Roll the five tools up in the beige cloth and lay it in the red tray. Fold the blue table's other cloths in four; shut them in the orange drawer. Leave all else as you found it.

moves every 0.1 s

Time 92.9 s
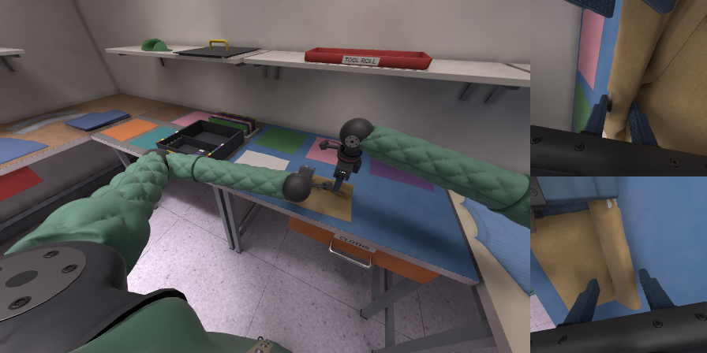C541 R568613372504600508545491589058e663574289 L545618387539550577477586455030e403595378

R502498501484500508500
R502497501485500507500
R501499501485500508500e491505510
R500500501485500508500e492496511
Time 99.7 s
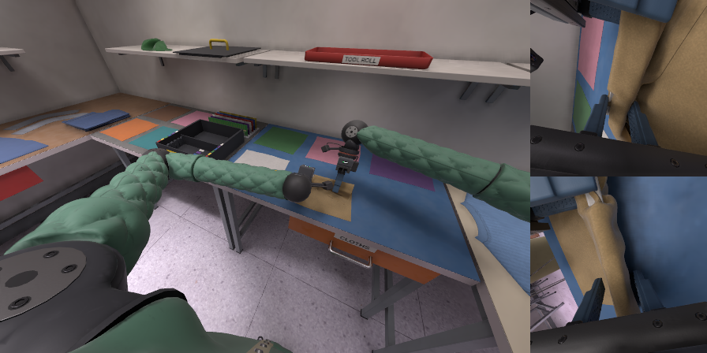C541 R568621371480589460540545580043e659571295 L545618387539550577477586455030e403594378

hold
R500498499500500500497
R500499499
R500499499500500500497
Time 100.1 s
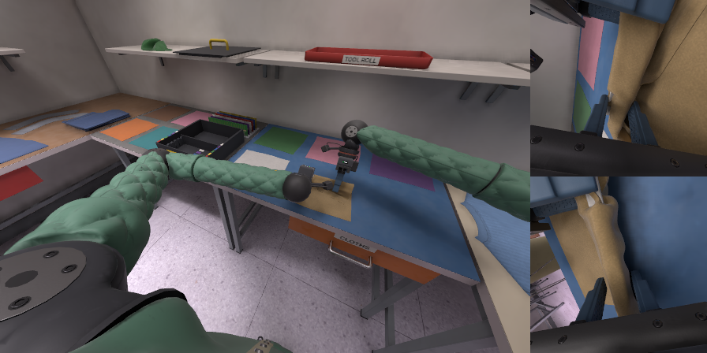C541 R568621372480589460540545580037e659571295 L545618387539550577477586455030e403594378

hold
R500498499500500500497
hold
R500499499500500500497
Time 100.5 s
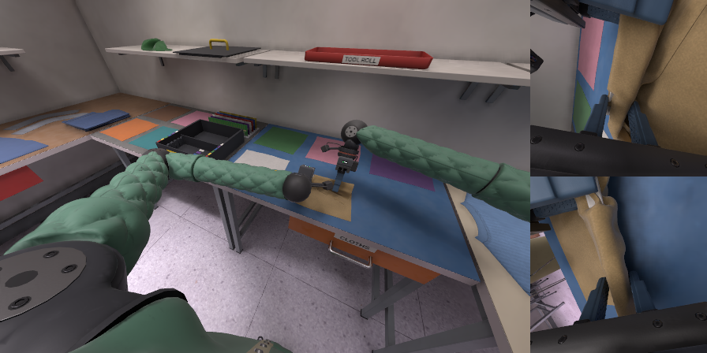C541 R568621372480589459540545580031e658571295 L545618387539550577477586455030e403594378

hold
R501499498500500500497
hold
R500498499500500500497
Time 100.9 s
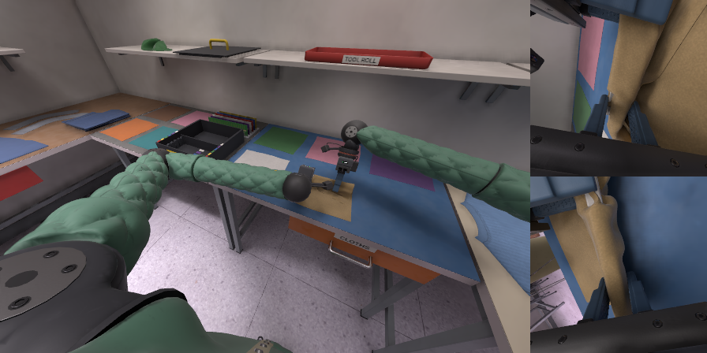C541 R568621371480589459540545580025e659571295 L545618387539550577477586455030e403594378

hold
R500498499500500500497
hold
hold
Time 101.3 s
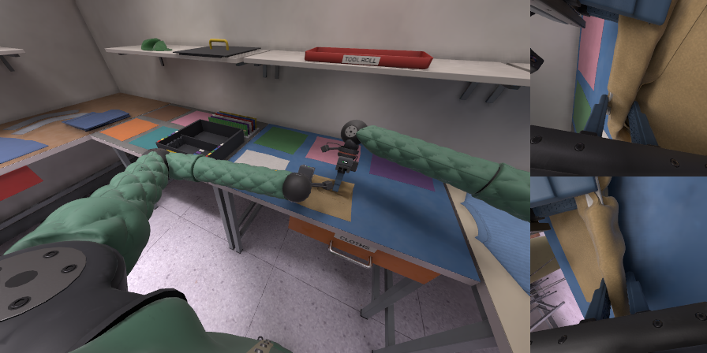C541 R568621371480589459540546580022e658571295 L545618387539550577477586455030e403594378

hold
hold
R500499499500500500497
hold
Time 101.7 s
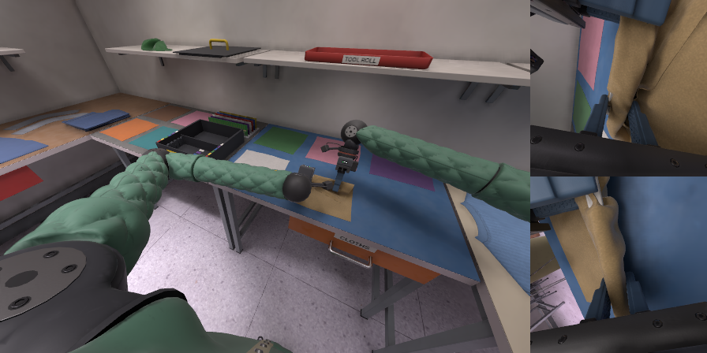C541 R568621371480589459540546580021e658571296 L545618387539550577477586455030e403594378

hold
hold
hold
hold
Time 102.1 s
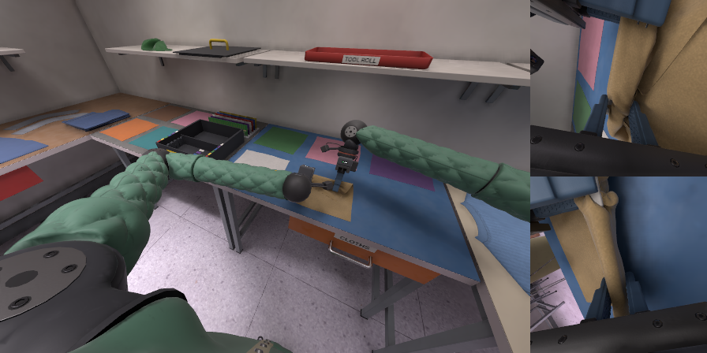C541 R568621372480589459540546580020e658571296 L545618387539550577477586455030e403594378

R501498498
hold
hold
R501499499
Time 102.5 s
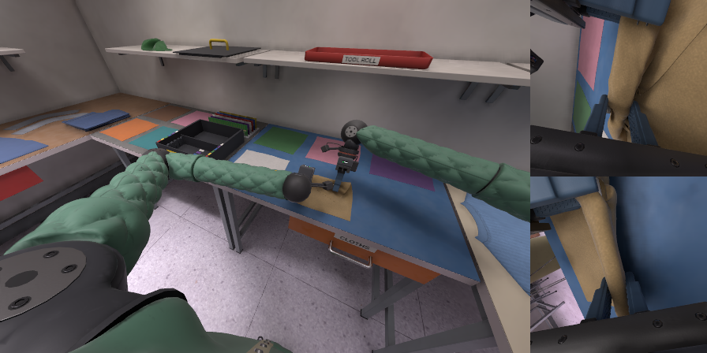C541 R568621371480589459540546580020e658571295 L545618387539550577477586455029e403594378

hold
hold
L500498499500500500510
L501498499500500500506
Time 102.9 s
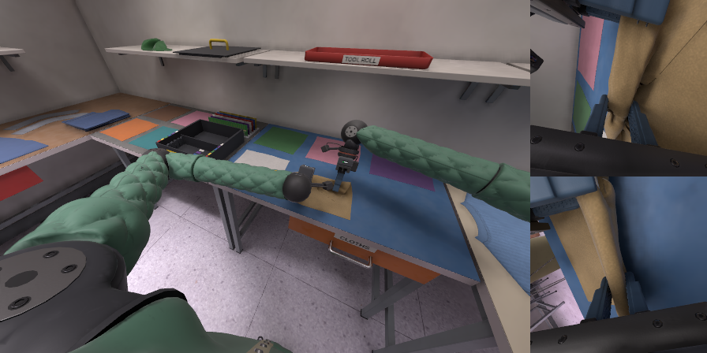C541 R568621371480589459540546580020e658571295 L545618387539550577477586455029e403594378

hold
L501498499
L500498499
hold
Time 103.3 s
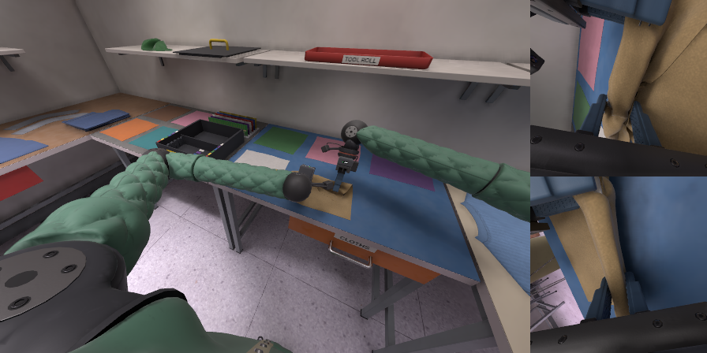C541 R568621371480589459540546580021e658571295 L545618387539550577477586455035e403594378

hold
hold
hold
hold
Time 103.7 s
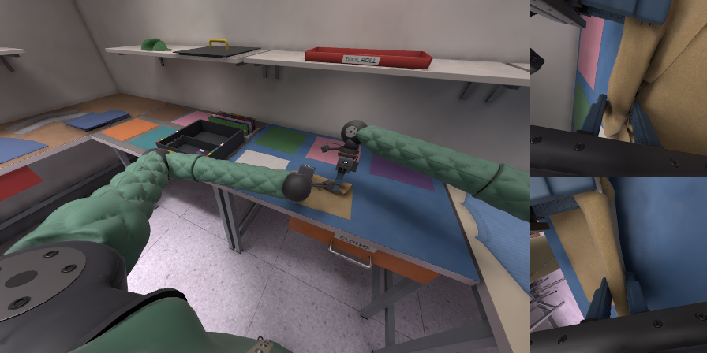C541 R568621371480589459540546580021e658571295 L545618387539550577477586455035e403594378

hold
hold
hold
hold
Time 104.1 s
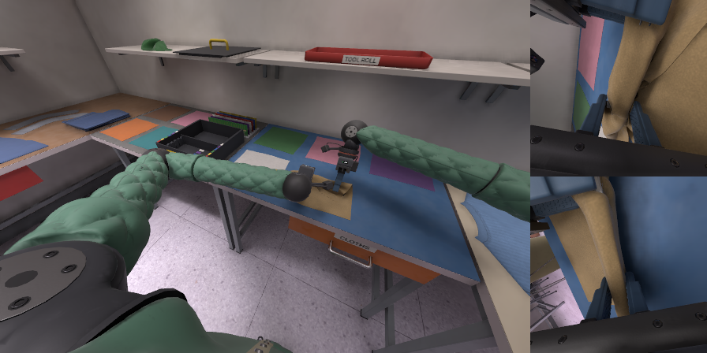C541 R568621371480589459540546580021e658571295 L545618387539550577477586455035e403594378

hold
hold
hold
hold
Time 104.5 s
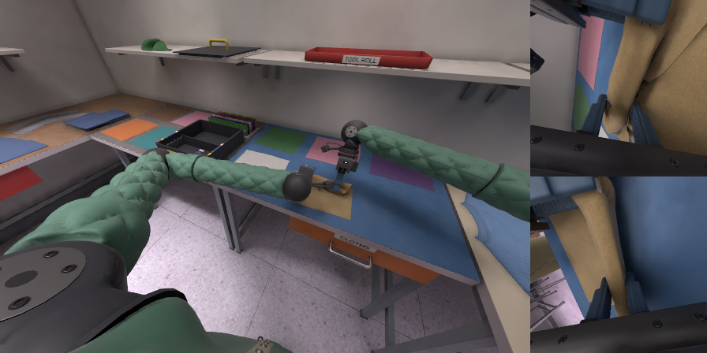C541 R568621371480589459540546580021e658571295 L545618387539550577477586455035e403594378

hold
hold
hold
hold
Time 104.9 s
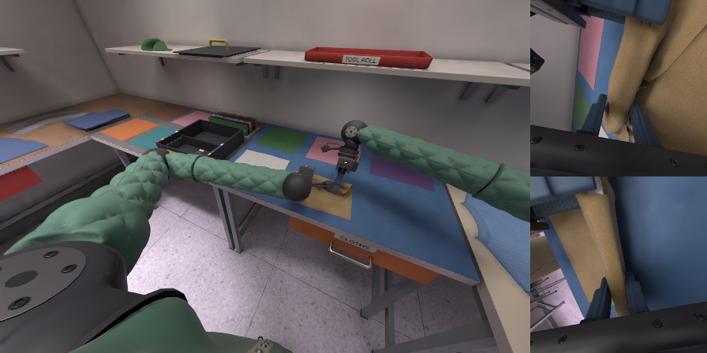C541 R568621371480589459540546580021e658571295 L545618387539550577477586455035e403594378

hold
hold
hold
hold
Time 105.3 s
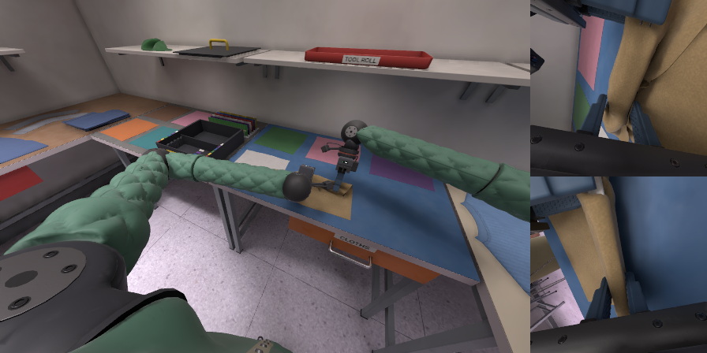C541 R568621371480589459540546580020e658571295 L545618387539550577477586455035e403594378

hold
hold
L501498499501500500506
R500498499501500500497
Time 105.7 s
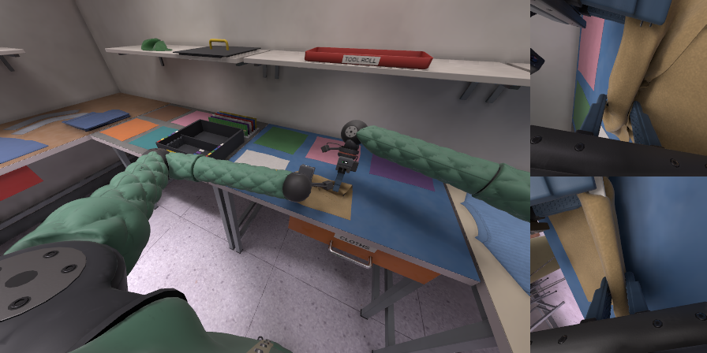C541 R568621371480589459540546580021e658571295 L545618387539550577477587455035e403594378

R500498499501500500507
L500498500
hold
L499497497
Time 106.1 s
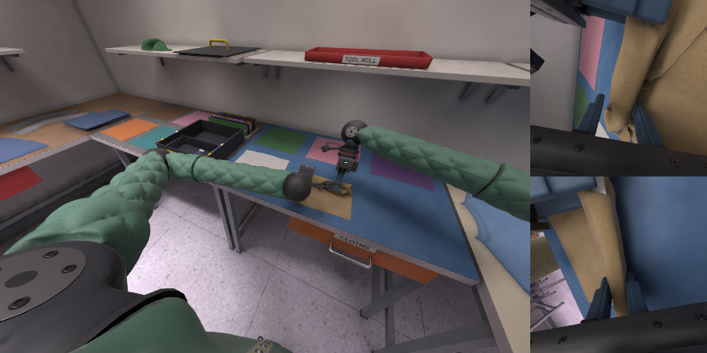C541 R568621371480589460540545580020e659571295 L545618387539550577477587456041e403594378

L498495493499500500503
L496492490498500501500
L495491488498499501503
L495491489495499503500
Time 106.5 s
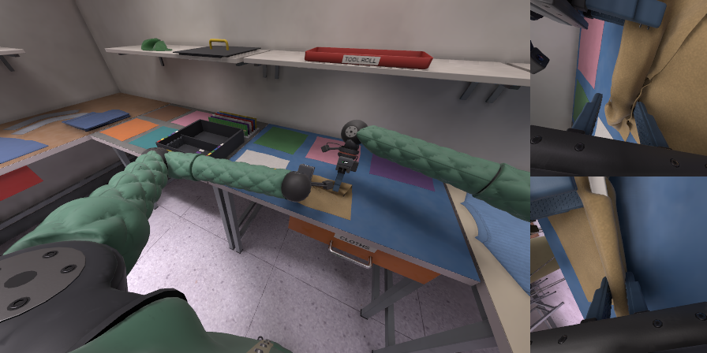C541 R568621371480589460540545580020e659571295 L543615384538552576477585454047e403593378

L498493492491500505504e504489505
L500494496488500506500
L500496498486500507503
L500496499485500508500
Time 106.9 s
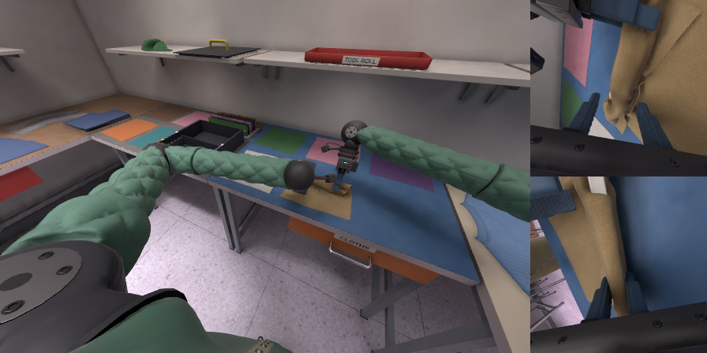C541 R568621371480589460540545580020e659571295 L543614382533567567470575440054e405589380

L500496500485500508503
L501496499485500507500
L501496499485500507500
L501496500485500508500
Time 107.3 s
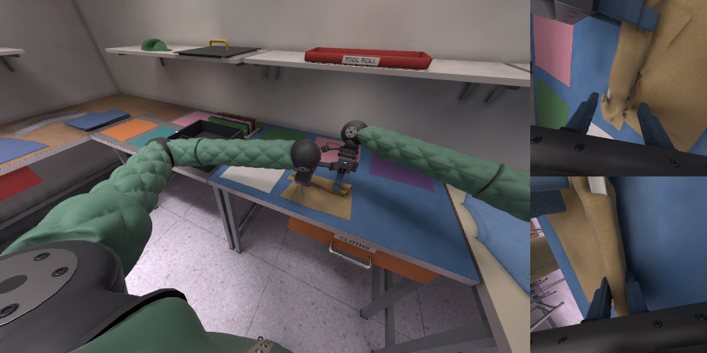C541 R568621371480589460540545580020e659571295 L543613382525583550463556426057e408585382

L501498501485500508500
L502498502485500508500
L501499502485500508500
L502499502485500507500
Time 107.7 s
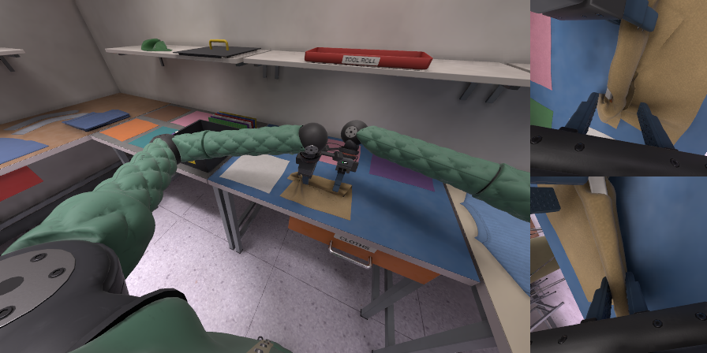C541 R568621371480589460540545580020e658571295 L543613383515594530458534416057e413583384

L502500502485500507500e515498504
L502500502485500508500
L502499502485500508500
L502498501485500507500e517496504
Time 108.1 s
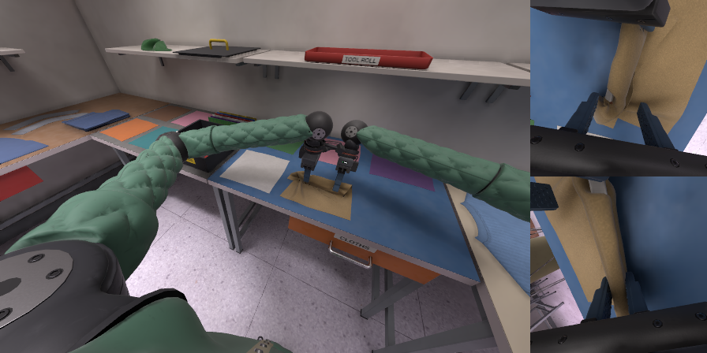C541 R568621371480589460540545580020e658571295 L544613384504600508455509411057e418582385

L502498502485500508500e515486506
L501498502486500508500e515479507
L502498502486500508500e516479507
L501499501485500507500e515483505
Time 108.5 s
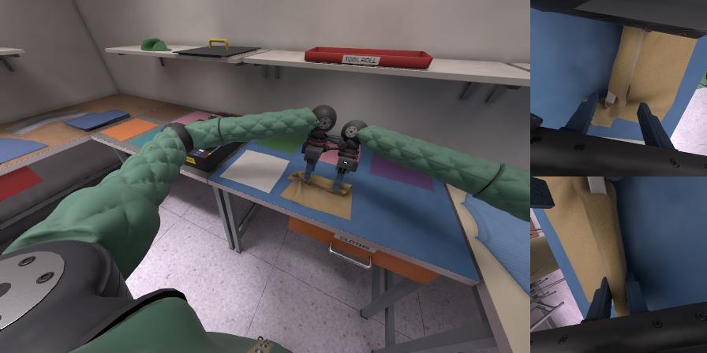C541 R568621371480589460540545580020e658571295 L544613385493599487455485412057e424573388

L501501501485500507500e518483505
L501502501486500507500e516485504
L501502500487500507500e518486504
L501500500489500505500e515489503
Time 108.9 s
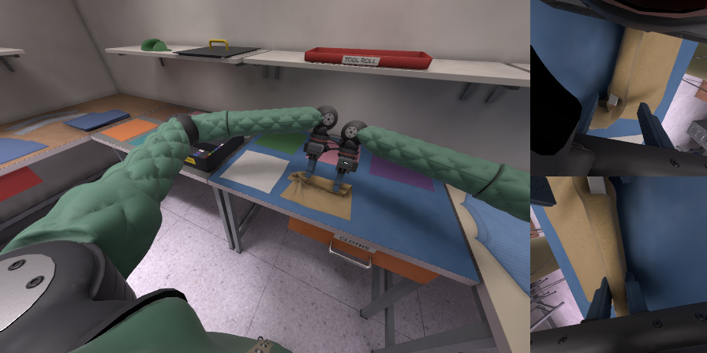C541 R568622371480589460540545580020e658571295 L545615386483593466458462418057e429566389

L500500500493499504500
L500499500496500502500
hold
L500498498500500500500
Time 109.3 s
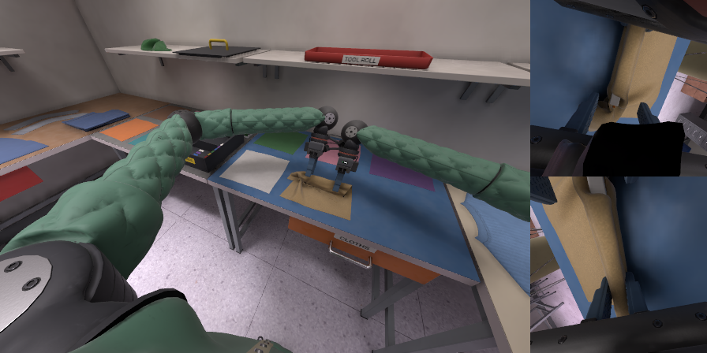C541 R568621371480589460540545580020e658571295 L545615386480589459460455421057e431565390

hold
hold
R500499499
hold
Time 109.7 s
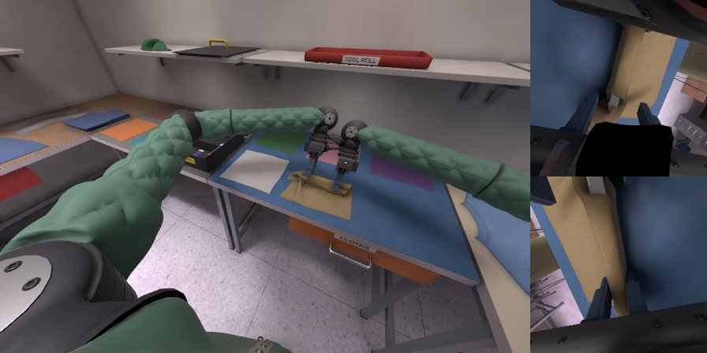C541 R568621371480589460540545580020e658571295 L545615386480589460460455420057e431565390

hold
hold
hold
hold
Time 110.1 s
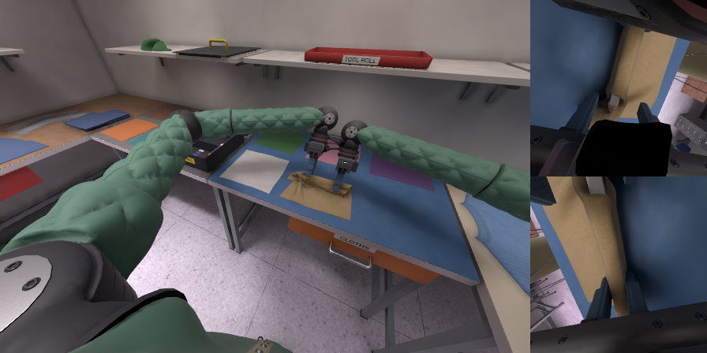C541 R568621371480589460540545580020e658571295 L545615386480589460460455420057e431565390

hold
hold
hold
hold
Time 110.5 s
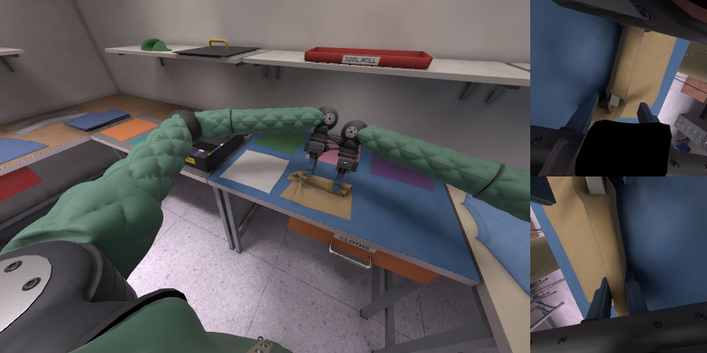C541 R568621371480589460540545580020e658571295 L545615386480589460460455420057e431565390

hold
hold
hold
hold
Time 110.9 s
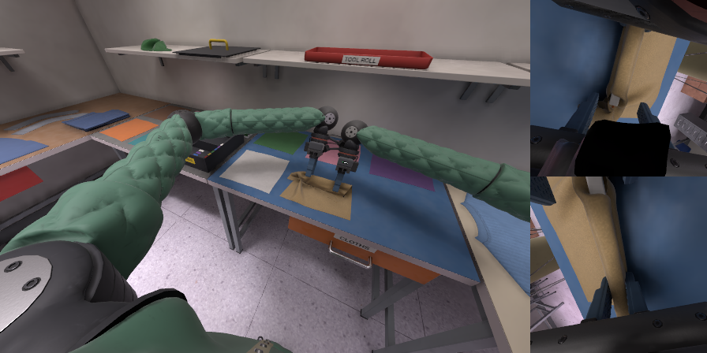C541 R568621371480589460540545580020e658571295 L545615386480589460460455420057e431565390

hold
hold
hold
hold
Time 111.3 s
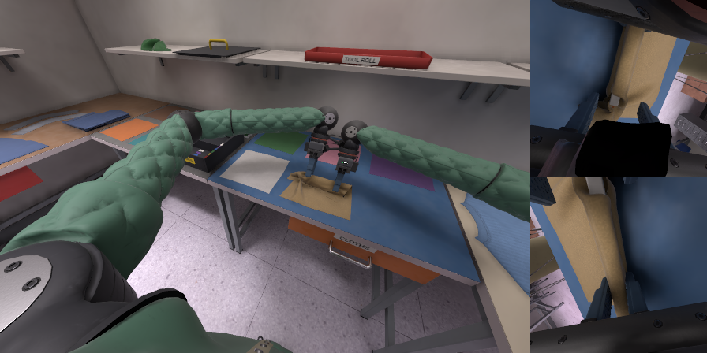C541 R568621371480589460540545580020e658571295 L545615386480589460460455420057e431565390

hold
hold
hold
hold
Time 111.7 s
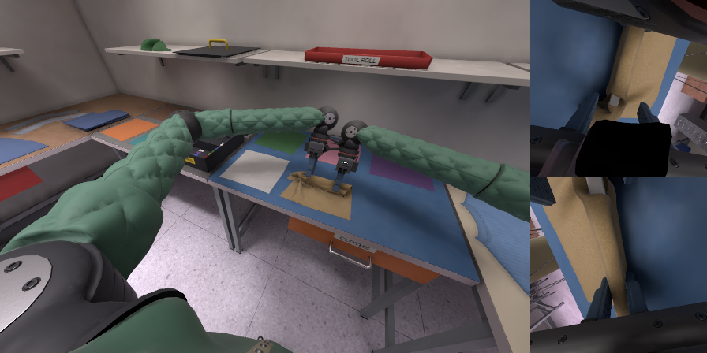C541 R568621371480589460540545580020e658571295 L545615386480589460460455420057e431565390

hold
hold
hold
hold
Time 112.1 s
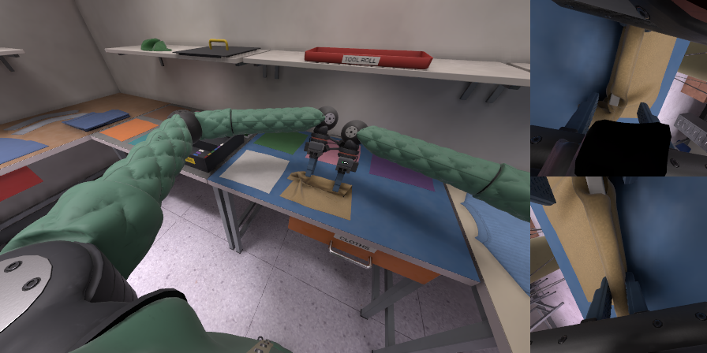C541 R568621371480589460540545580020e658571295 L545615386480589460460455420057e431565390

hold
hold
hold
hold
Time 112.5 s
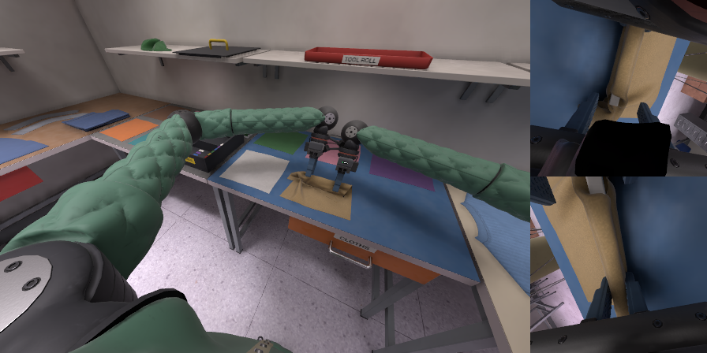C541 R568621371480589460540545580020e658571295 L545615386480589460460455420057e431565390

hold
hold
hold
hold
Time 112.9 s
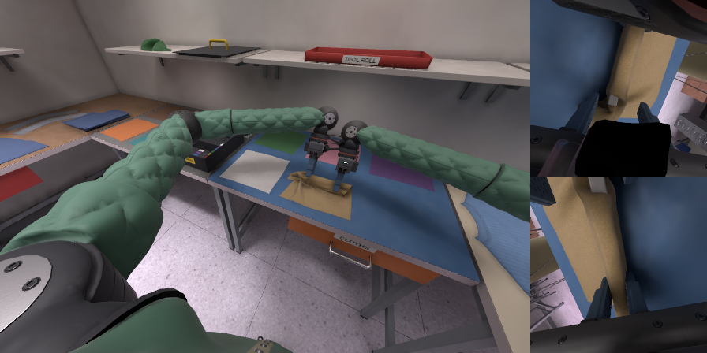C541 R568621371480589460540545580020e658571295 L545615386480589460460455420057e431565390

hold
hold
hold
hold
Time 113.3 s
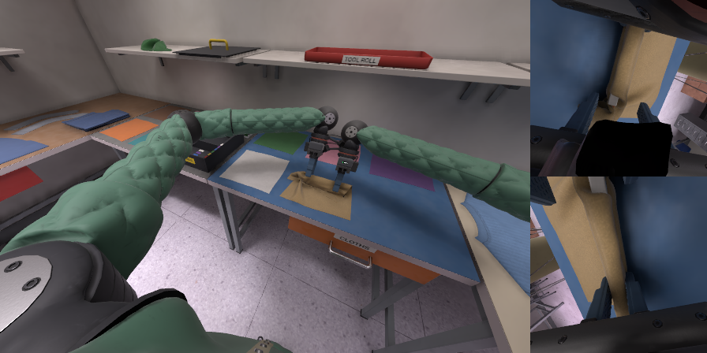C541 R568621371480589460540545580020e658571295 L545615386480589460460455420057e431565390

hold
hold
hold
hold
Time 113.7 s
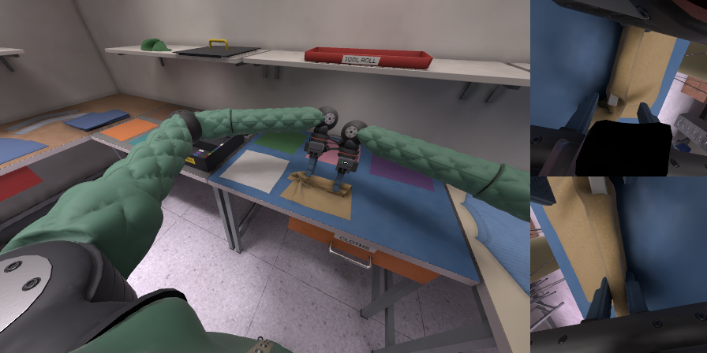C541 R568621371480589460540545580020e658571295 L545615386480589460460455420057e431565390

hold
hold
hold
hold
hold
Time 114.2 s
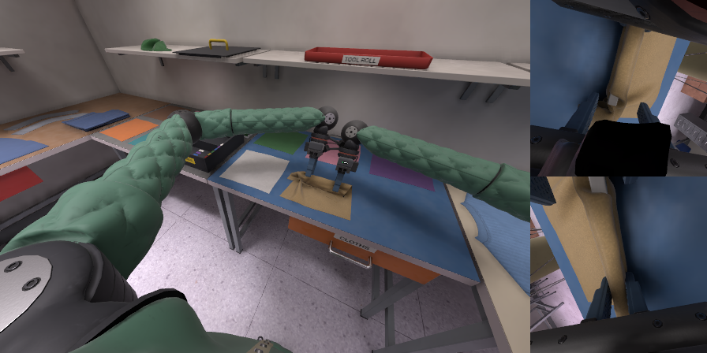C541 R568621371480589460540545580020e658571295 L545615386480589460460455420057e431565390

hold
hold
hold
hold
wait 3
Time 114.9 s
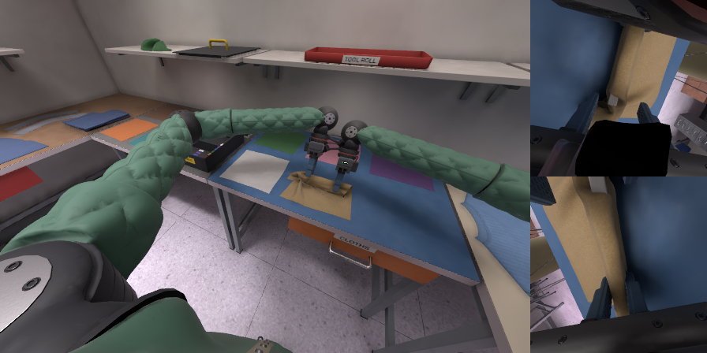C541 R568621371480589460540545580020e658571295 L545615386480589460460455420057e431565390

hold
hold
hold
hold
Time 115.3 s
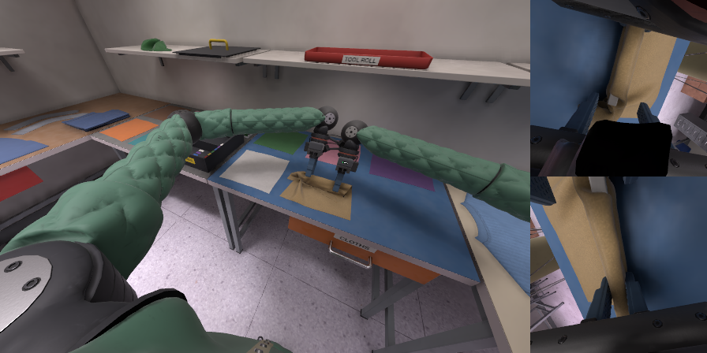C541 R568621371480589460540545580020e658571295 L545615386480589460460455420057e431565390

hold
hold
hold
hold
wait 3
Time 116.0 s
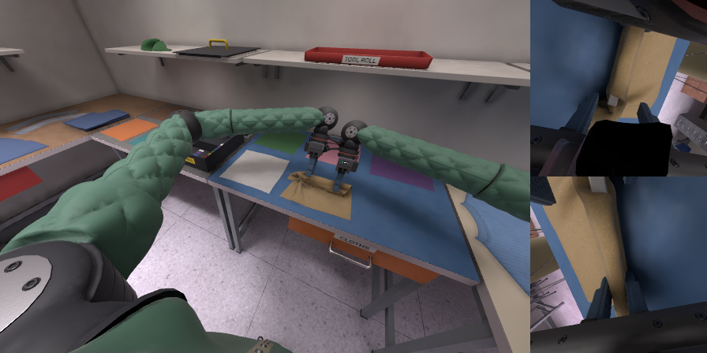C541 R568621371480589460540545580020e658571295 L545615386480589460460455420057e431565390

hold
hold
hold
hold
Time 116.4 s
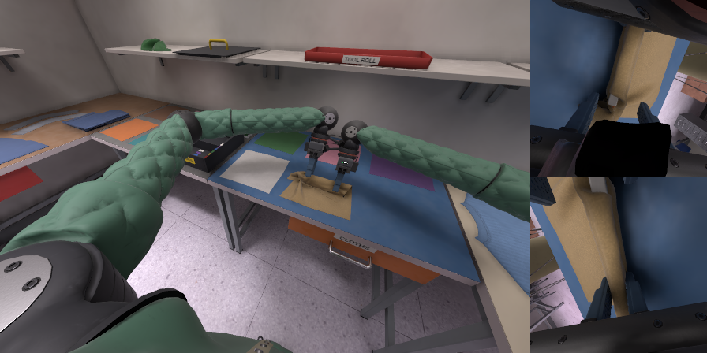C541 R568621371480589460540545580020e658571295 L545615386480589460460455420057e431565390

hold
hold
hold
hold
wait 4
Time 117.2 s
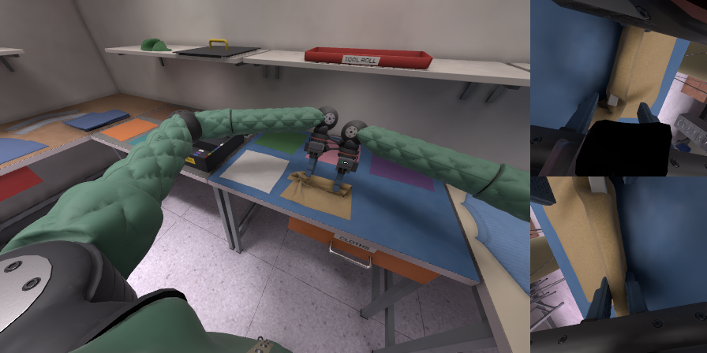C541 R568621371480589460540545580020e658571295 L545615386480589460460455420057e431565390

hold
hold
hold
hold
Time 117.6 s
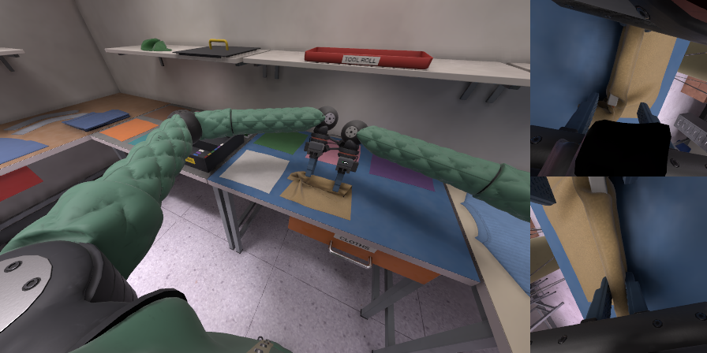C541 R568621371480589460540545580020e658571295 L545615386480589460460455420057e431565390

hold
hold
hold
hold
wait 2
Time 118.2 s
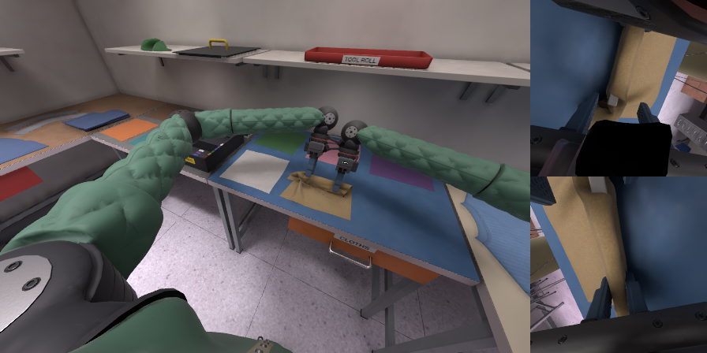C541 R568621371480589460540545580020e658571295 L545615386480589460460455420057e431565390

hold
hold
hold
hold
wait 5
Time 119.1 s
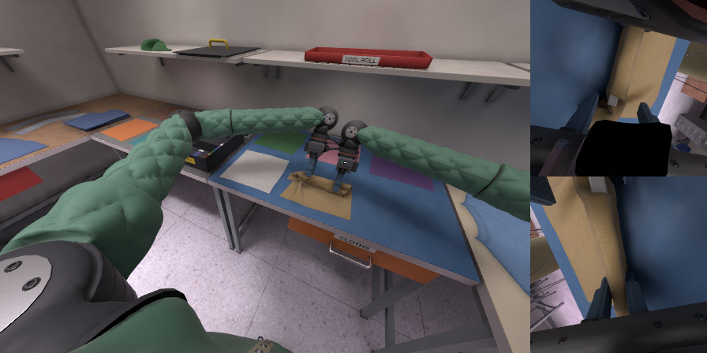C541 R568621371480589460540545580020e658571295 L545615386480589460460455420057e431565390

hold
hold
hold
hold
hold
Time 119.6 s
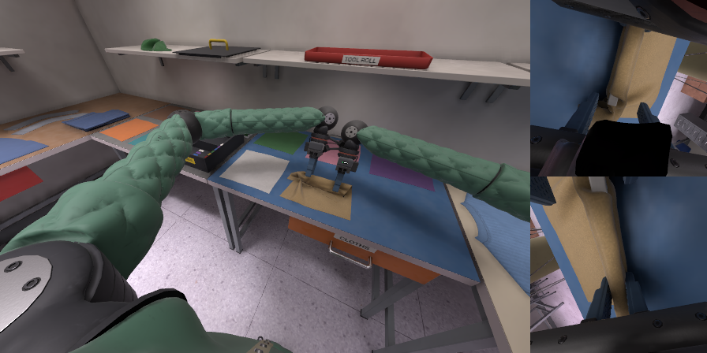C541 R568621371480589460540545580020e658571295 L545615386480589460460455420057e431565390

hold
hold
hold
hold
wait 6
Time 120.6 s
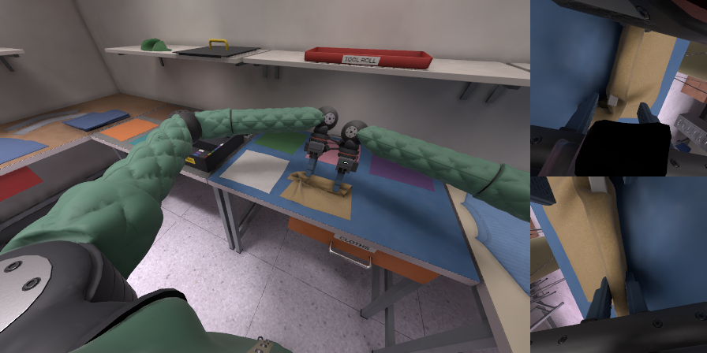C541 R568621371480589460540545580020e658571295 L545615386480589460460455420057e431565390

hold
hold
hold
hold
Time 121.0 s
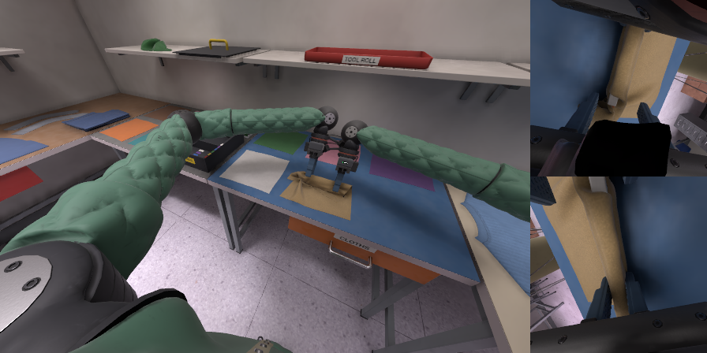C541 R568621371480589460540545580020e658571295 L545615386480589460460455420057e431565390

hold
hold
hold
hold
hold
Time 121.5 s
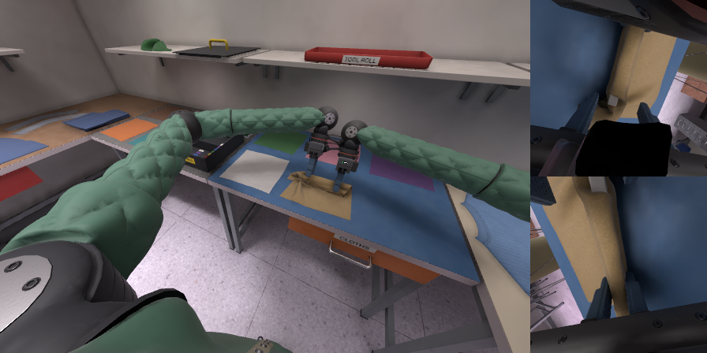C541 R568621371480589460540545580020e658571295 L545615386480589460460455420057e431565390

hold
hold
hold
hold
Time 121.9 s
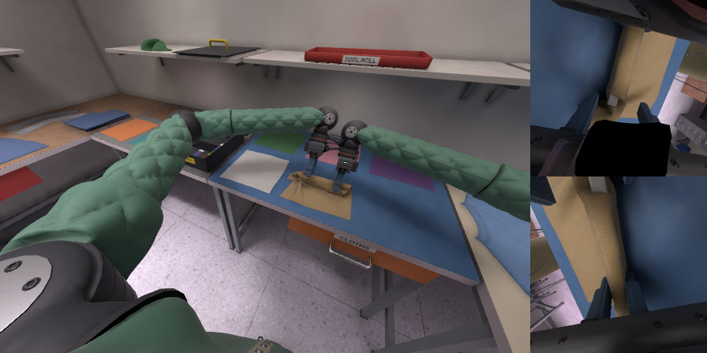C541 R568621371480589460540545580020e658571295 L545615386480589460460455420057e431565390

hold
hold
hold
hold
hold
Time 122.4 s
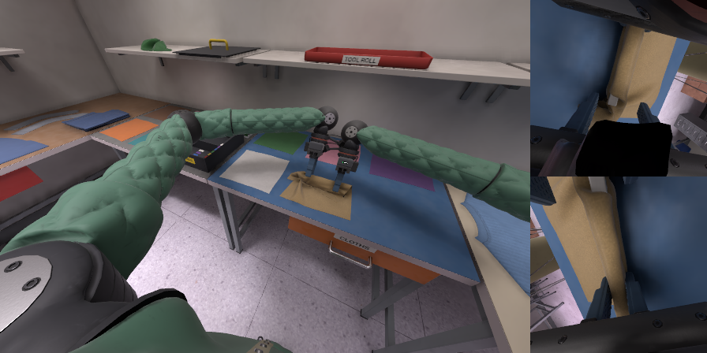C541 R568621371480589460540545580020e658571295 L545615386480589460460455420057e431565390

hold
hold
R500498500496500502500 L499497500501500500497
R501498500492500504500 L498496501503500499500
